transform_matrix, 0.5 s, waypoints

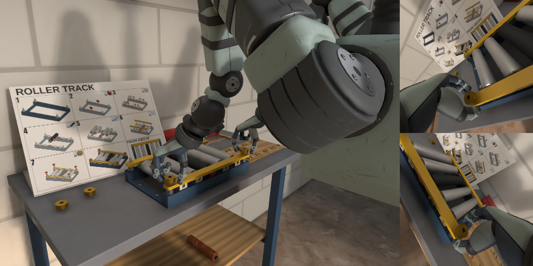R 415 -161 75, -1 0 -100, 97 23 -1, 35, tips 12 16 104, 20 64 105, 6 64 105, -8 34 55. L 418 139 75, -1 0 -100, -93 -37 1, 36, tips 13 -15 104, 20 -64 105, 5 -63 106, -8 -34 55. Base. Camera -49 521 375, 67 -69 -29, -71 -70 2
right matrix: -0.230 0.973 -0.011 0.415 0.973 0.230 0.002 -0.161 0.004 -0.010 -1.000 0.075; gripper: 0.035; thumb: 0.012 0.016 0.104; index: 0.020 0.064 0.105; middle: 0.006 0.064 0.105; ring: -0.008 0.034 0.055
left matrix: 0.372 -0.928 -0.009 0.418 -0.928 -0.372 0.003 0.139 -0.006 0.007 -1.000 0.075; gripper: 0.036; thumb: 0.013 -0.015 0.104; index: 0.020 -0.064 0.105; middle: 0.005 -0.063 0.106; ring: -0.008 -0.034 0.055
base: 0.000 0.000 0.000

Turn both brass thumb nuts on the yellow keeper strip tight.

right matrix: -0.915 0.404 -0.007 0.416 0.404 0.915 0.003 -0.161 0.008 0.000 -1.000 0.075; gripper: 0.036; ring: -0.009 0.034 0.055
left matrix: 0.965 -0.263 -0.010 0.419 -0.263 -0.965 0.003 0.139 -0.010 0.000 -1.000 0.075; thumb: 0.012 -0.014 0.104
